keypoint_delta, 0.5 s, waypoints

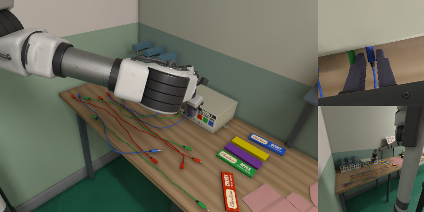R 171 576 774, 25 93 26, 72 0 -70, 17. Base. Camera 631, 4 58 82, 100 -6 0

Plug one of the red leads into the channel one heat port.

R490470480504500499507500485 B500500500
